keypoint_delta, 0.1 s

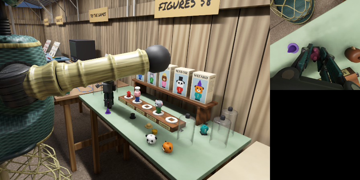R -167 469 1110, 0 100 0, 15 0 99, 26. Base. Camera 505, 1 32 95, 100 -2 0

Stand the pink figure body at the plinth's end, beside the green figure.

R501489499502500509499500492 B500500500
